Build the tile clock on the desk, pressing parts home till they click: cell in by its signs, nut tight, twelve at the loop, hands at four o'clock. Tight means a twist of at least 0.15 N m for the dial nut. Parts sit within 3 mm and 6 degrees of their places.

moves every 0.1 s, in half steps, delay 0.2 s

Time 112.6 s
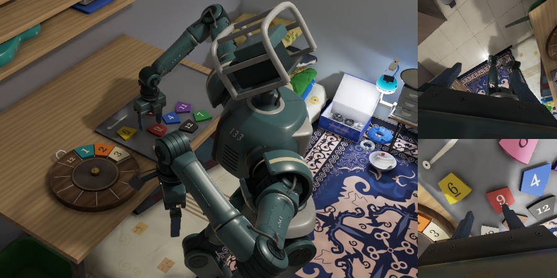C541 R463840659500600500577500563064e518741689 L490758479499600500478500598110e538733430

R558502581500518500500
R537514554500512500500
R515526524
R504524505
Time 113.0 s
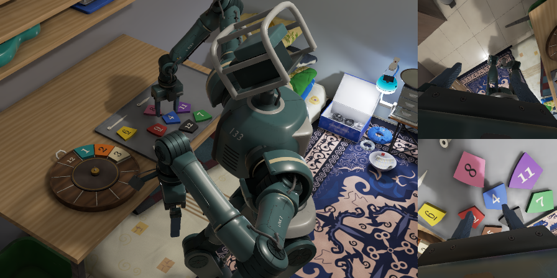C541 R477840679500600500587500550064e526728686 L490758479499600500478500598110e538733430

R501512502
R500504500502500499500
hold
hold
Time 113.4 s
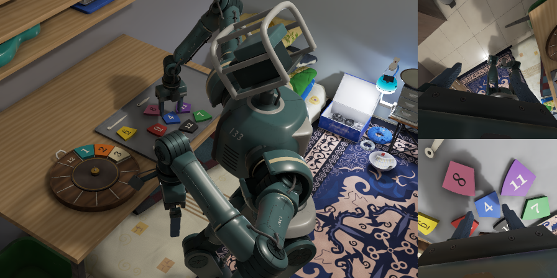C541 R480844684500600500588500547064e526729687 L489758479499600500478500598110e538733430

hold
R504510499
R504522499
R503528501
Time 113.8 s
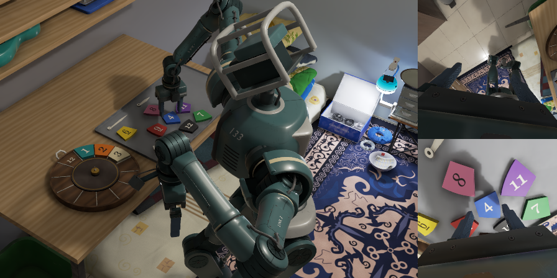C541 R480844684500600500588500547064e525729687 L490758479499600500478500598110e538733430

R500524500
R500514500
hold
hold
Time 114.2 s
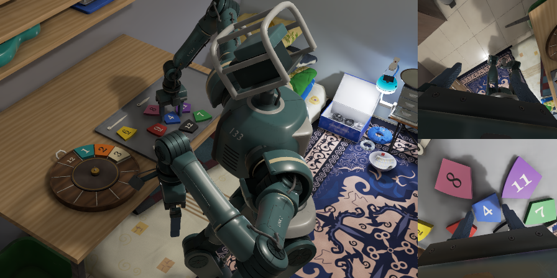C541 R480849684500600500588500547064e523732688 L489758479499600500478500598110e538733430

R500500500497500499460
R500500500497500499460
R500500500500500500460
R500500500500500500490
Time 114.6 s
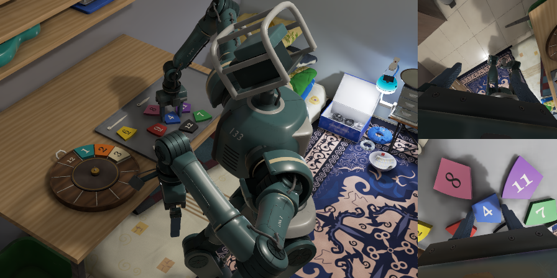C541 R480850684501600499588500547058e523733688 L490758479499600500478500598110e538733430

R500500500500500500490
R500500500500500500490
hold
hold
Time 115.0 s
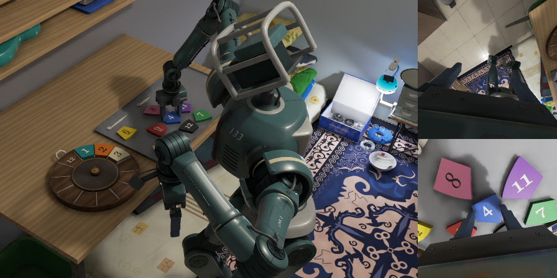C541 R480850684501600499588500547057e523733688 L490758479499600500478500598110e538733430

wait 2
R499478498
R498456494
R489444476500502500500
R476448451
R459468419e494508502
